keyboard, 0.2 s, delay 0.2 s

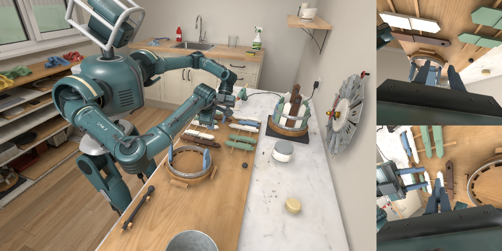R 96 452 773, 18 81 56, -20 59 -78, 7. L 147 499 862, -24 79 -57, 91 -2 -42, 43. Base. Camera 1501, 1 53 85, 100 -2 0

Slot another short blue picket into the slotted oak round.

R> a29 f2 s2 k9 q13 l1 x7 L> d40 f15 w33 i4 e17 l10
